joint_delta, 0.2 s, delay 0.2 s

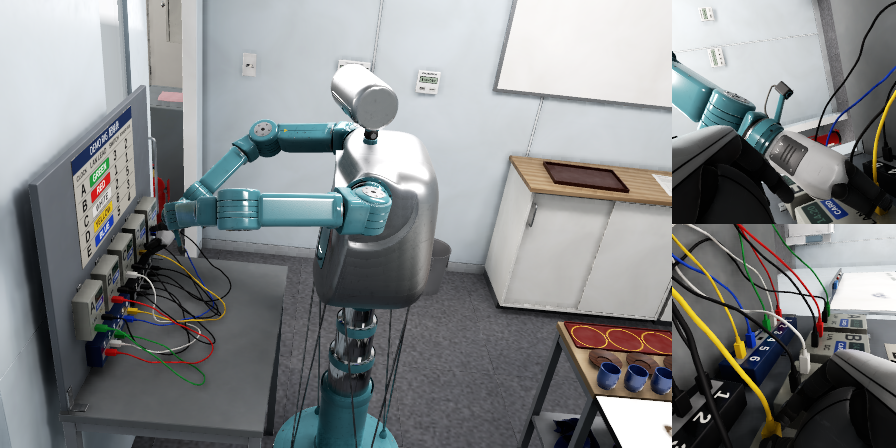R joints 87 15 -122 65 56 -3 -14, 643 -36 181, 71 -2 -70, 1 100 -1, 1, tips 17 36 124, 17 59 125, 6 45 63. L joints 100 24 -122 82 10 12 19, 595 4 292, 75 -32 -58, 39 92 0, 14, tips 15 -27 124, 15 -67 126, 6 -44 74. Torso joints 419. Base. Camera 166 1502 1138, -4 -89 -46, -99 -1 10

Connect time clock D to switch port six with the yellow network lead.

R491503515495494495495499t503532484i505470484m500500500 L501502498505504485504501t500500500i500500500m500500500 B500500500
